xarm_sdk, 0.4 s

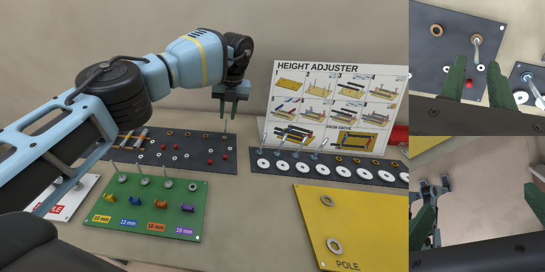R 322 -500 1098, 0 0 -100, 0 -100 0, 110. L 675 93 919, 0 0 -100, 19 -98 0, 26. Base. Head 18 43. Camera 216 26 1241, 70 23 -68, 31 -95 0
right.set_servo_cartesian([322.3, -500.4, 1097.7, 180.0, -0.1, -0.1])
right.set_gripper_position(850)
left.set_servo_cartesian([675.3, 93.1, 919.3, -179.8, 0.0, 10.8])
left.set_gripper_position(204)
base.move(0.0, 0.0, 0.0)
head.move(18.2, 42.7)

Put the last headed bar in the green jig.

right.set_servo_cartesian([322.3, -500.3, 1097.7, 180.0, -0.1, -0.1])
left.set_servo_cartesian([675.5, 93.3, 890.5, -179.8, 0.0, 10.8])
base.move(-0.1, 0.1, 0.0)
head.move(18.1, 42.7)
